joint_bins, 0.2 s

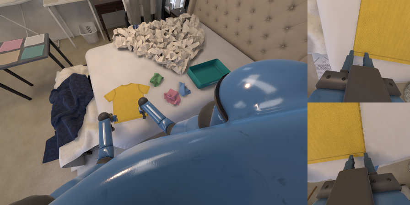R joints -14 6 78 0 -84 27, 451 -125 43, -1 0 -100, -23 -97 0, 31. L joints -7 6 76 1 -69 -6, 516 154 47, 23 -5 -97, -23 -97 0, 31. Torso joints 718. Base. Camera 88 -29 941, 42 -22 -88, -45 -89 0

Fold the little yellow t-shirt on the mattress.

128 130 118 128 136 128 85 128 129 118 128 139 128 85 128 128 128 128
